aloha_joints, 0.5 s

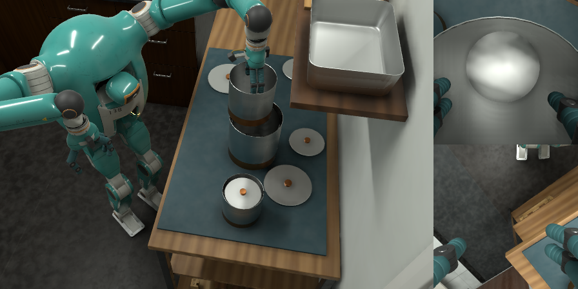R joints 125 89 -91 122 118 -90 -32, 353 -258 1112, 0 0 -100, 0 100 0, 82, tips 0 -50 146, 12 49 147, -12 49 147. L joints 120 60 -83 68 111 -107 -2, 530 249 1190, -2 1 -100, -80 60 2, 103, tips 0 55 150, 12 -65 148, -12 -66 148. Torso joints 474. Base. Camera 1077 -494 2051, -42 45 -79, 73 69 0
[2.089, 1.054, -1.449, 1.179, 1.944, -1.861, -0.036, 0.82, 0.000, 0.055, 0.150, 0.012, -0.065, 0.148, -0.012, -0.066, 0.148, 2.175, 1.545, -1.597, 2.137, 2.056, -1.570, -0.566, 0.65, 0.000, -0.050, 0.146, 0.012, 0.049, 0.147, -0.012, 0.049, 0.147, 0.474, 0.000, 0.000, 0.000]

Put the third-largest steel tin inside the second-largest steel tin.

[2.081, 0.966, -1.454, 0.984, 1.900, -1.880, -0.149, 1.00, 0.000, 0.101, 0.128, 0.012, -0.109, 0.121, -0.012, -0.108, 0.122, 2.175, 1.545, -1.597, 2.137, 2.056, -1.569, -0.567, 0.66, 0.000, -0.051, 0.146, 0.012, 0.049, 0.147, -0.012, 0.049, 0.147, 0.475, 0.000, 0.000, 0.000]
